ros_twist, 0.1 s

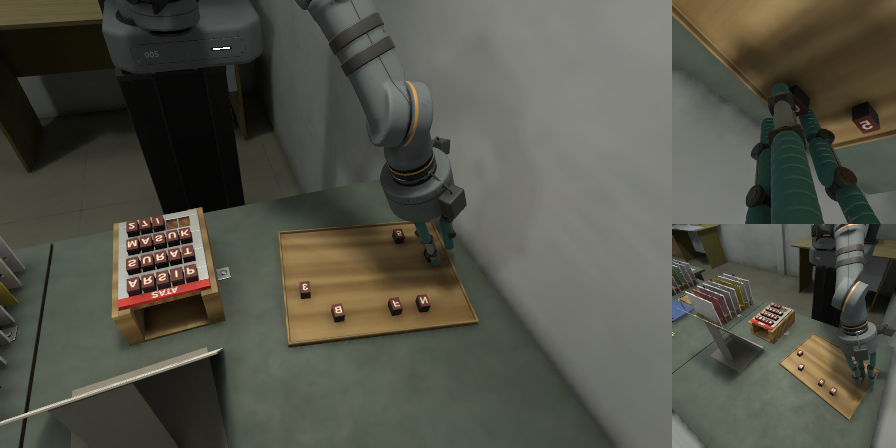R 622 381 32, 5 40 -92, -11 -91 -40, 27. Camera 1000 28 562, -65 27 -71, 34 94 5

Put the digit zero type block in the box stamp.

twist: {linear: {x: 0.000, y: 0.000, z: 0.069}, angular: {x: 0.00, y: 0.00, z: 0.00}}
gripper: {position: 0.022}
